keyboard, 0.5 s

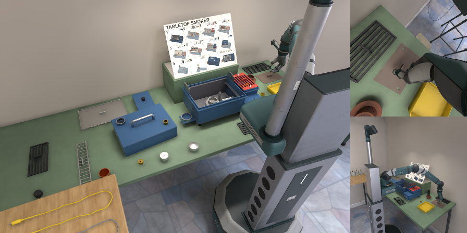R 634 897 1365, -58 79 -18, 76 61 22, 0, tips 52 41 119, 21 47 121, 5 41 112. Base. Camera 960, -2 69 72, 100 3 0

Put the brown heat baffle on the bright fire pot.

> d1 f10 w2
